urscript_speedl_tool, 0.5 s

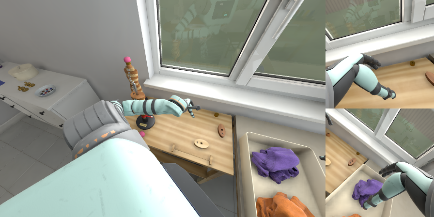R 466 375 47, -19 98 7, 35 0 94, 77, tips 12 -5 105, 18 84 105, 4 84 105. L 145 490 379, 51 86 -4, -8 0 -100, 71, tips 13 2 105, 18 -81 105, 3 -81 105. Base. Head 51 49. Camera 678, -4 78 63, 100 5 0

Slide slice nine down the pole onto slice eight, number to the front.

speedl(in_tool([-0.001, 0.000, 0.000, 0.00, 0.00, 0.00]), a=5) # right
rq_move(12) # right
set_thumb([0.000, 0.000, 0.000]) # right
set_index([0.000, 0.000, 0.000]) # right
set_middle([0.000, 0.000, 0.000]) # right
speedl(in_tool([-0.016, 0.160, 0.214, 0.07, 0.01, -0.11]), a=5) # left
rq_move(30) # left
set_thumb([0.000, 0.000, 0.000]) # left
set_index([0.000, 0.000, 0.000]) # left
set_middle([0.000, 0.000, 0.000]) # left
set_base([0.000, 0.000, 0.000])
set_head([0.00, 0.00])
